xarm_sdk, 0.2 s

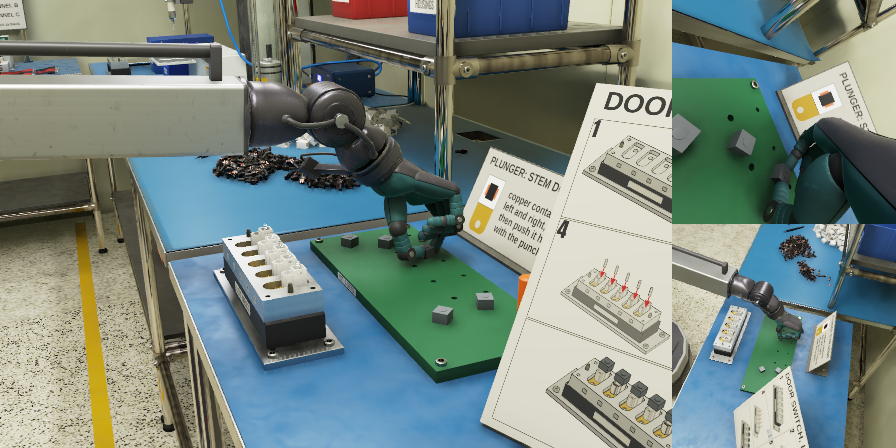R 899 -72 13, 11 -32 -94, 94 33 0, 2, tips 18 32 104, 19 61 104, 7 36 85, -9 31 76, -18 32 69. Base. Camera 504 -839 368, 31 89 -34, 94 -34 -4
arm.set_servo_cartesian([898.9, -71.6, 12.9, -179.9, 20.0, 109.4])
arm.set_gripper_position(16)
arm.move_thumb(17.8, 31.7, 103.8)
arm.move_index(18.6, 61.3, 104.1)
arm.move_middle(6.6, 35.7, 85.0)
arm.move_ring(-8.9, 31.0, 76.4)
arm.move_little(-18.3, 31.9, 69.0)
base.move(0.0, 0.0, 0.0)

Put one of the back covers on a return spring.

arm.set_servo_cartesian([898.0, -72.0, 16.3, -179.9, 20.0, 109.4])
arm.set_gripper_position(0)
arm.move_thumb(17.4, 34.4, 103.0)
arm.move_index(18.6, 57.5, 103.3)
arm.move_middle(6.6, 33.6, 81.1)
arm.move_ring(-8.9, 30.0, 72.5)
arm.move_little(-16.3, 31.1, 65.2)
base.move(-0.2, 0.0, 0.0)
